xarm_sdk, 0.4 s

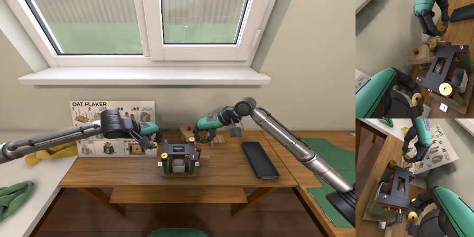R 439 -110 175, -1 0 -100, 37 93 0, 17, tips 14 30 124, 25 62 125, 7 61 125, -10 42 56, -22 42 51. L 419 103 170, 0 -1 -100, -81 59 -1, 16, tips 15 -31 124, 24 -64 126, 6 -61 125, -10 -43 56, -22 -42 51. Head 0 38. Camera 110 1 586, 75 0 -66, 0 -100 0
right.set_servo_cartesian([438.6, -109.7, 175.0, -180.0, -0.6, 158.2])
right.set_gripper_position(146)
right.move_thumb(13.9, 30.2, 124.2)
right.move_index(24.6, 62.1, 125.5)
right.move_middle(6.8, 61.3, 124.9)
right.move_ring(-10.0, 42.1, 56.1)
right.move_little(-21.8, 41.7, 51.1)
left.set_servo_cartesian([418.5, 102.9, 169.8, -179.4, -0.3, -126.1])
left.set_gripper_position(145)
left.move_thumb(15.0, -30.9, 124.0)
left.move_index(23.7, -63.5, 125.6)
left.move_middle(5.7, -60.9, 125.0)
left.move_ring(-10.3, -42.6, 56.1)
left.move_little(-21.9, -41.7, 51.3)
head.move(0.0, 38.1)

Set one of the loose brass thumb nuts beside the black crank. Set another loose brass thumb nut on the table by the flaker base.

right.set_servo_cartesian([467.4, -169.2, 94.3, -179.9, -0.1, 148.3])
right.set_gripper_position(17)
right.move_thumb(16.1, 49.1, 118.3)
right.move_index(22.3, 51.0, 122.0)
right.move_middle(5.8, 54.0, 121.7)
right.move_ring(-10.6, 42.6, 55.6)
right.move_little(-21.2, 40.9, 51.7)
left.set_servo_cartesian([385.9, 137.2, 90.3, -179.7, -0.5, -135.7])
left.set_gripper_position(16)
left.move_thumb(17.6, -49.6, 117.9)
left.move_index(22.1, -53.1, 122.6)
left.move_middle(5.8, -54.4, 122.3)
left.move_ring(-10.4, -42.7, 55.9)
left.move_little(-21.2, -41.0, 51.5)
head.move(-0.1, 38.1)
